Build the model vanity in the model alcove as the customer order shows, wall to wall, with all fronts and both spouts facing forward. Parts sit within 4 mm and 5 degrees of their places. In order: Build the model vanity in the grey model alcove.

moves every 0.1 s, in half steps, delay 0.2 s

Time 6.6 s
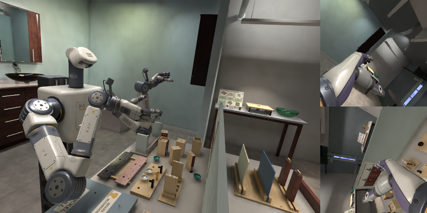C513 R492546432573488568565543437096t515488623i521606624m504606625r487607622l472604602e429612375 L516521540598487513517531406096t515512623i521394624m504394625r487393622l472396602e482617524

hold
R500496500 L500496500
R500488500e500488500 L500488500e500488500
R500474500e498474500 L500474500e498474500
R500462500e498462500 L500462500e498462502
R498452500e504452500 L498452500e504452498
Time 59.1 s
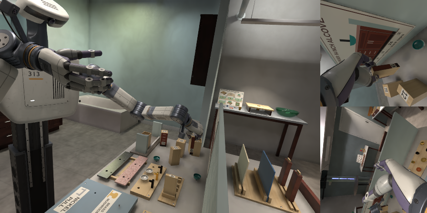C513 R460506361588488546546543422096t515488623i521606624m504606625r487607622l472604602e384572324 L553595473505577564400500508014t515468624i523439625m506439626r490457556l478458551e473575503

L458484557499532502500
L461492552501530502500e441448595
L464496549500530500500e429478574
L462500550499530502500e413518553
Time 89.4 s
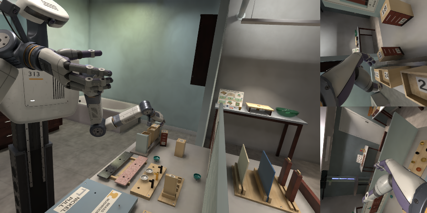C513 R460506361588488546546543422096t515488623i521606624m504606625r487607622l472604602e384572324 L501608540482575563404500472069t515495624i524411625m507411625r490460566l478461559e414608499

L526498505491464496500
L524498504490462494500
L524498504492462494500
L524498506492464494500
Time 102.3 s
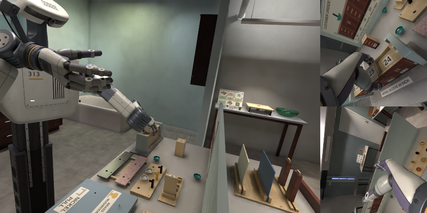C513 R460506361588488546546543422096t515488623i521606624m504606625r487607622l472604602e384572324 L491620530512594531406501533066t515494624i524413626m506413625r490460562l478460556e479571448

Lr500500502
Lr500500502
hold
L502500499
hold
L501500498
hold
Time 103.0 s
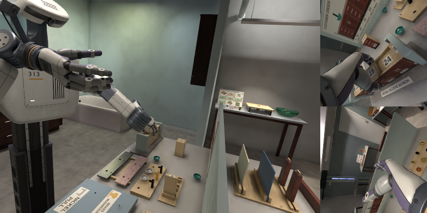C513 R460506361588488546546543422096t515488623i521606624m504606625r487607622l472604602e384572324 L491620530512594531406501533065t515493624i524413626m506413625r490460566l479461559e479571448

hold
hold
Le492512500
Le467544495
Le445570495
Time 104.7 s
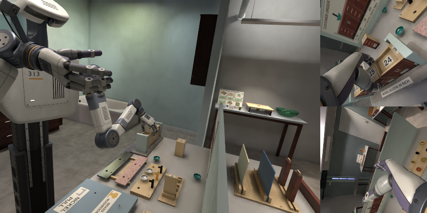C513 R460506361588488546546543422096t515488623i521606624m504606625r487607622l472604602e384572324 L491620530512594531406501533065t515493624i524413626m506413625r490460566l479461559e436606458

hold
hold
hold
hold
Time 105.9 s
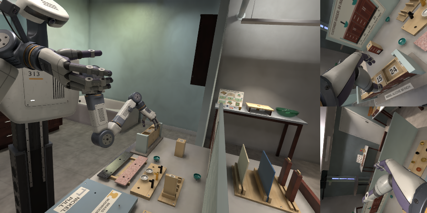C513 R460506361588488546546543422096t515488623i521606624m504606625r487607622l472604602e384572324 L492605520511595528406502533073t515497624i524409626m506409625r490460566l479461559e429609467

L526498391490500503500e455510494
L519506391490502503500e444512507
L513512390488502503500e443510512
L503522391488500503500e438508515
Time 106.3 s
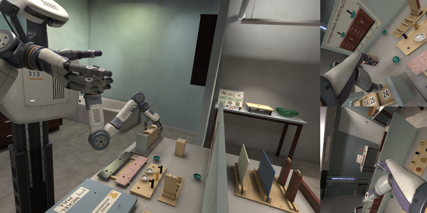C513 R460506361588488546546543422096t515488623i521606624m504606625r487607622l472604602e384572324 L497604498508597521406501533074t515498624i524409626m506408626r490460566l479461559e426610462

L491530394488500503500e431508521
L478538398488500503500e423504528
L467546405488500503500e416500534
L457556412488500503500e410496544
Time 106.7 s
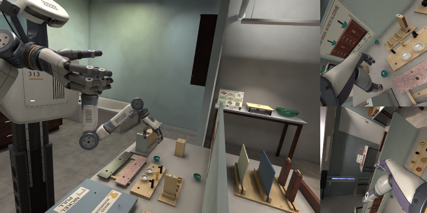C513 R460506361588488546546543422096t515488623i521606624m504606625r487607622l472604602e384572324 L497609475505599514406500533074t515498624i524409626m506408626r490460566l479461559e413612465

L451560422488502503500e413490553
L446568440488502503500e413482568
L443576458488500503500e416474579
L445572480490500503500e430470584
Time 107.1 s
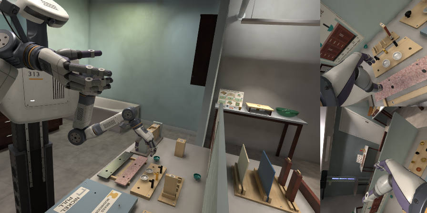C513 R460506361588488546546543422096t515488623i521606624m504606625r487607622l472604602e384572324 L487620457503600506406500534074t515498624i524409626m506408626r490460566l479461559e395611473

L453560494492500502500e449470579
L473534501494500502500e475480551
hold
L500502500
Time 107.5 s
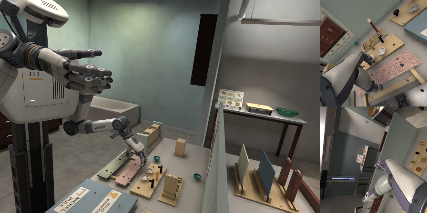C513 R460506361588488546546543422096t515488623i521606624m504606625r487607622l472604602e384572324 L476634453500600501406500533074t515498624i524409626m506408626r490460566l479461559e381605490

hold
hold
L500516500e507498519
L500532500501502502500e510494535
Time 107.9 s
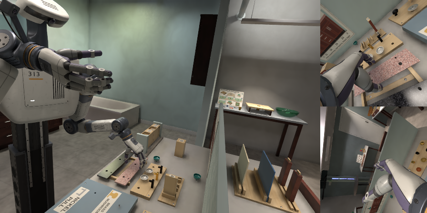C513 R460506361588488546546543422096t515488623i521606624m504606625r487607622l472604602e384572324 L476635453500600500406500533074t515498624i524409626m506408626r490460566l479461559e379604492

L501534502e510492535
L502526501500500500500e507494525
L500516500e504498513
Le502498506
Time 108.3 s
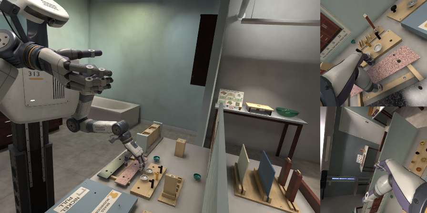C513 R460506361588488546546543422096t515488623i521606624m504606625r487607622l472604602e384572324 L476640453499600500406499534074t515498624i524409626m506408626r490460566l479461559e381603497

hold
Lt500493500i500505500m500506500
Lt500487500i500511500m500512500
Lt500487500i500511500m500512500
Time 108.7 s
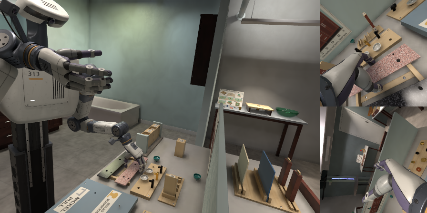C513 R460506361588488546546543422096t515488623i521606624m504606625r487607622l472604602e384572324 L476641453500600500406500534074t515498624i524409626m506409626r490460566l479461559e381603499

Lt500499500i500499500m500501500
Lt501493500i500502500m500502499r500500499l500500499
Lt501481498i499508499m500508498r500500497l500500498
Lt502471495i499514499m500513497l501500497
Lt502473495m500513497r500500497
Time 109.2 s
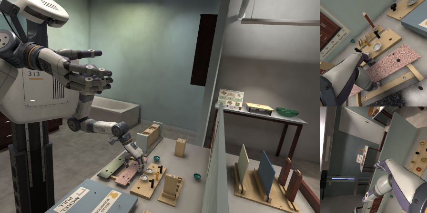C513 R460506361588488546546543422096t515488623i521606624m504606625r487607622l472604602e384572324 L476641453500600500406500534057t515489624i524417626m506417626r490460566l479461559e381603499

Lt502471494i499516498m499516497r500500497l501499497
hold
Lr500500497l500500498
Li499515498l500500498
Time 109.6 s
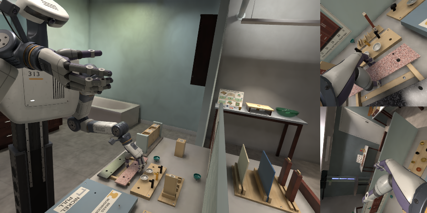C513 R460506361588488546546543422096t515488623i521606624m504606625r487607622l472604602e384572324 L476642453500600500406500534053t515486625i524418626m506418625r491460561l480460555e381603499

Lr499499497l500500498
hold
L500492500l500499499e507500509
L500478500e518498526
L502458499r500499499l500499499e533494545
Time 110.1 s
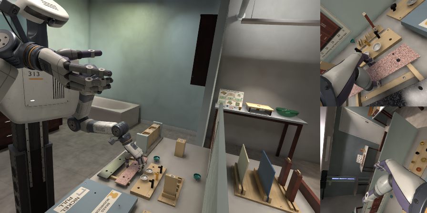C513 R460506361588488546546543422096t515488623i521606624m504606625r487607622l472604602e384572324 L476642453500600500406500534053t515486625i524419626m506419625r490459558l479460553e381603499

L506438500e552490558
L517422501e578490563
L534414503t502470493m500515496r500498499l500499499e593500543
L552412506
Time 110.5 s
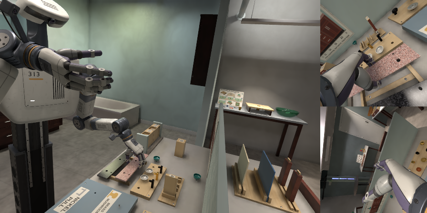C513 R460506361588488546546543422096t515488623i521606624m504606625r487607622l472604602e384572324 L477632453500600500406500534053t515487625i524419626m506419625r490459557l478459551e392601511

L564416507
L567420517
L564426534
L553436558t501471494
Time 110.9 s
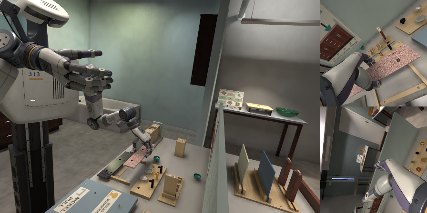C513 R460506361588488546546543422096t515488623i521606624m504606625r487607622l472604602e384572324 L488614454500600500406500534053t515486625i524419626m506419625r490457556l478458551e413602512

L540452578
L528466594t501472494i499514498m500514497
L516480601
L509486606t502474495i499513499
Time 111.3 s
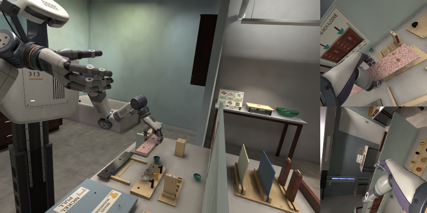C513 R460506361588488546546543422096t515488623i521606624m504606625r487607622l472604602e384572324 L498603465500600500406500534053t515486625i524419626m506419625r490457556l478458551e421599517

L504490605
L500492606
L494496605i499513498
L488496605
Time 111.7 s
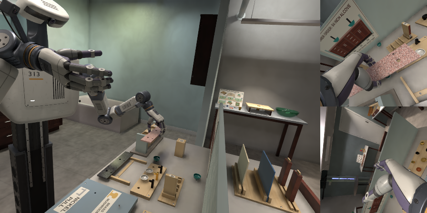C513 R460506361588488546546543422096t515488623i521606624m504606625r487607622l472604602e384572324 L500600486500600500406500534053t515486625i524419626m507419626r490457556l478458551e415595524

L483496604
L479498603
L477500602
L477504598
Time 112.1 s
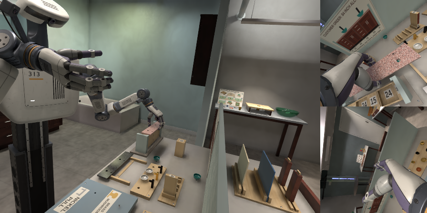C513 R460506361588488546546543422096t515488623i521606624m504606625r487607622l472604602e384572324 L498599509500600500406500534053t515487625i524419625m507419626r490457556l478458551e407592529

L477512589
L481524572
L486534547502502499500
L494530524
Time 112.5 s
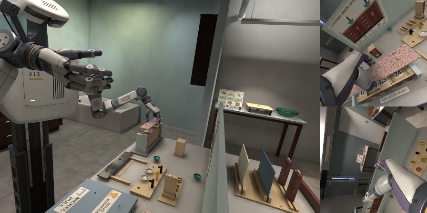C513 R460506361588488546546543422096t515488623i521606624m504606625r487607622l472604602e384572324 L493601531500600500406500534053t515487625i524419625m507419626r490457556l478458551e399589531

L498516509500500500500
hold
L499498498
hold
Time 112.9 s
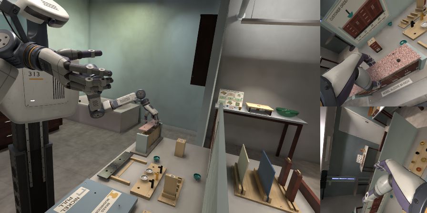C513 R460506361588488546546543422096t515488623i521606624m504606625r487607622l472604602e384572324 L492607536500600500406500534053t515487625i524419625m507419626r490457556l478458551e397589530

L499500498502500499500
L499506498510498497500
L499514498515498496500
L498518499513498496500
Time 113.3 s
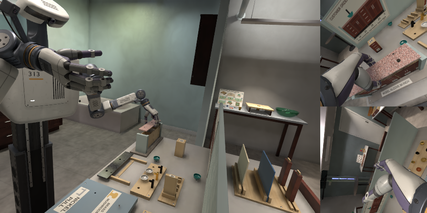C513 R460506361588488546546543422096t515488623i521606624m504606625r487607622l472604602e384572324 L492607536500600500406500534053t515487625i524419625m507419626r490457556l478458551e397589530

L498518499507500496500
L499514496
L498508494
L499508496498500501500
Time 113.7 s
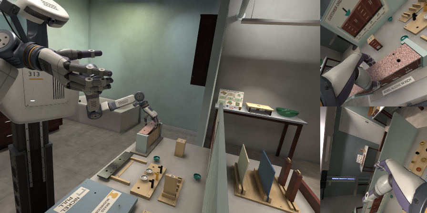C513 R460506361588488546546543422096t515488623i521606624m504606625r487607622l472604602e384572324 L492610536503600509406500533053t515487625i524419625m507419626r490457556l478458551e394591528

L500510500495500504500
L500510500493500504500
L500508500492500502500
L502508499494500502500
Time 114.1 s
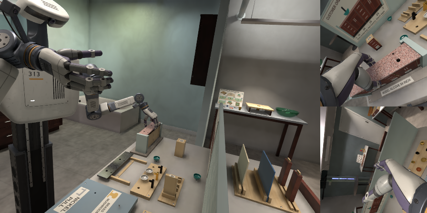C513 R460506361588488546546543422096t515488623i521606624m504606625r487607622l472604602e384572324 L492613536502600507406500533053t515487625i524419625m507419626r490457556l478458551e394591527

L504506501496500501500
L504504499t503474495m499513497
L502504499
hold
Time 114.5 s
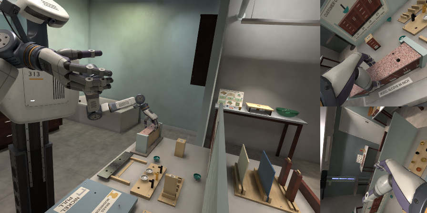C513 R460506361588488546546543422096t515488623i521606624m504606625r487607622l472604602e384572324 L492615536501600503406500533053t515487625i524419625m507419626r490457556l478458551e395591527

hold
L500500500t502479497i499510499m500511498
Lt501493500i500503500m500504500
Lt500501500i500499500m500499500
Lt500503500i500497500m500497500
Lt500504500i500495500m500495500
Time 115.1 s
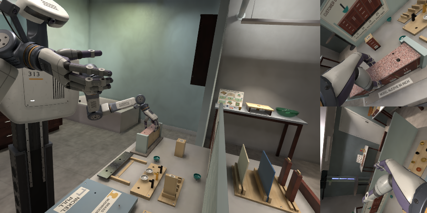C513 R460506361588488546546543422096t515488623i521606624m504606625r487607622l472604602e384572324 L492616536501600503406500533055t515488625i524418625m506418626r490457556l478458551e395592527

Lt500512500i500489500m500489500r500502504l500502504
Lt500509500i500493500m500493500l500501503
Lt500505499r500502506l501502505
Lr500500504l501500503
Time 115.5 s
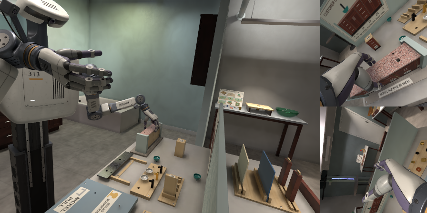C513 R460506361588488546546543422096t515488623i521606624m504606625r487607622l472604602e384572324 L492616536501600503406500533072t515496625i524409626m506409626r490458558l478459553e395592527

Lt500499500r500500504l500500503
Ll500500502
Lr500500502
Lr500500502l500500501
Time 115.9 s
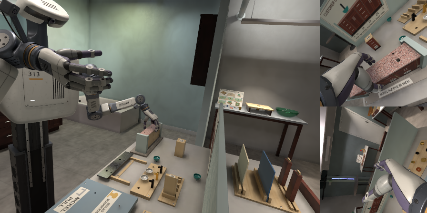C513 R460506361588488546546543422096t515488623i521606624m504606625r487607622l472604602e384572324 L492616536501600503406500533075t515498624i524408626m506408626r490459564l478460557e395592527

Ll500500501
L500486500r500501501
L500462500498498501500
L511446487496492501500t500491500i500510500m500510500l501501501e524496510
L531446462494482502500t500493500i500503500m500504499r500500499l501501500
L550464440492474502500t500498500i500502500m500503500r499500500l501501501
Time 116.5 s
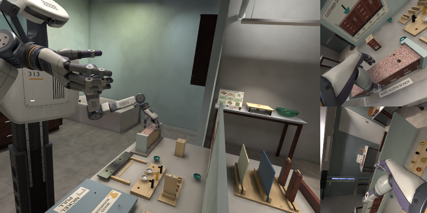C513 R460506361588488546546543422096t515488623i521606624m504606625r487607622l472604602e384572324 L492612536501600502406500533074t515498625i524408626m506408626r490460566l478460559e396591528

L561490427492472502500t500497500i500504500m500504500r500499500
L565510420490470503500i500504500
L565520420490470501500i500504500
L565524420489470499500t500493500i499504500m500504499r500500499l500499499
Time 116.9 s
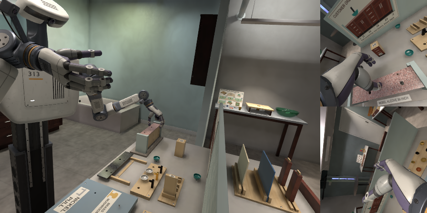C513 R460506361588488546546543422096t515488623i521606624m504606625r487607622l472604602e384572324 L501605525499600497401500517062t515492625i524414626m506415626r490460566l479461560e406593527

L565526420491470498500t501482498i499509499m500509498r500500497l500500498
L565526420491470498500t500501500i500500499m500499500r500501500l500499500
L565526420489472499500i501497500l500500501
L563526420489472499500
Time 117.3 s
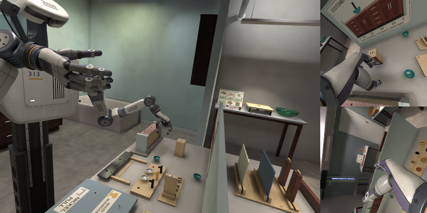C513 R460506361588488546546543422096t515488623i521606624m504606625r487607622l472604602e384572324 L515610508500600490400500495045t515482624i523421625m506422625r490459565l479461559e418598519

L563526420491470496500e553524421
L562526418491470496500
L562524418491470496500
L562526418493470496500
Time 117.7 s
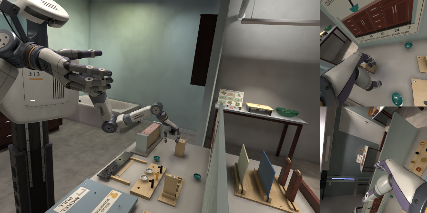C513 R460506361588488546546543422096t515488623i521606624m504606625r487607622l472604602e384572324 L529615491504599483403500474055t515488625i524419625m506418625r490460566l479461560e429603505

L563526420493470496500
L563526420492472494500
L563528420492470494500
L561532421492470494500
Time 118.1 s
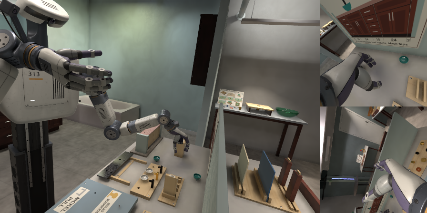C513 R460506361588488546546543422096t515488623i521606624m504606625r487607622l472604602e384572324 L542620473511597479411500454055t515488625i524419625m506418625r490460566l479461560e440605488

L558534424492472494500e539482431
L550540434494474493500e535480461
L537546452496478493500e527484476
L524538473496484495500
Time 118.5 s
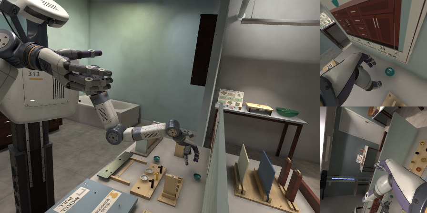C513 R460506361588488546546543422096t515488623i521606624m504606625r487607622l472604602e384572324 L555627456519595476423499436055t515488625i524419625m506418625r490460566l479461560e448603471

hold
L501502498
hold
hold
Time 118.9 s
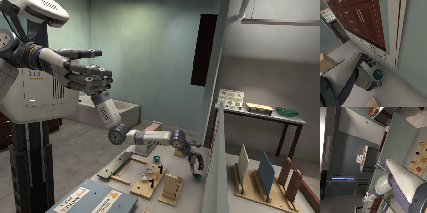C513 R460506361588488546546543422096t515488623i521606624m504606625r487607622l472604602e384572324 L561634449525594477431500428055t515488625i524419625m506418625r490460566l479461560e452600466

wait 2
L502518499
L505534496
L505538495
L503528495
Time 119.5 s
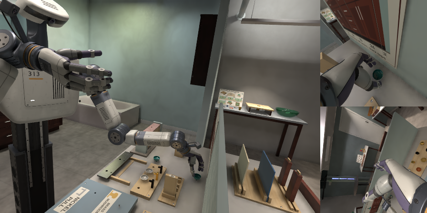C513 R460506361588488546546543422096t515488623i521606624m504606625r487607622l472604602e384572324 L561636449525594477431500428055t515488625i524419625m506418625r490460566l479461560e452600466

L501516498
hold
hold
Lt500493500i500506500m500506500
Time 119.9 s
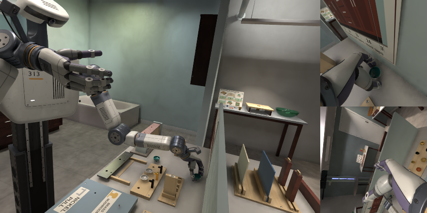C513 R460506361588488546546543422096t515488623i521606624m504606625r487607622l472604602e384572324 L562641448525594476431500428055t515488625i524419625m506418625r490460566l479461560e452600466

Lt500487500i500512500m500512500
Lt500487500i500512500m500512500
Lt500498500i499502500m500501500
Lt500493498i499503499m500503499r500499499l500500499
Lt501486497i499506499m500506498r500500497l500500497
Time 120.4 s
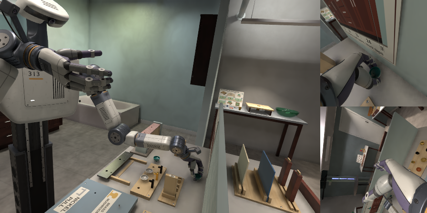C513 R460506361588488546546543422096t515488623i521606624m504606625r487607622l472604602e384572324 L562641449525594476431500428035t515479625i524429626m506428626r490460566l479461560e452600466

Lt501483496i499508498m500508497l501500497
Lt501485496r500500497
Lt501483496i499509498m499510497r500500497l501499498
Lr500500497l501500498
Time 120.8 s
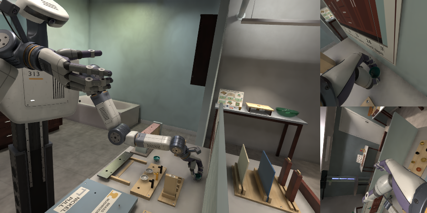C513 R460506361588488546546543422096t515488623i521606624m504606625r487607622l472604602e384572324 L562641449525594476431500428033t515477624i524429625m507428625r490460563l479461557e452600466

Lr500500497l500500498
Lm500509498r500500497l500500498
L501492502
L499476504r499499498l500499498
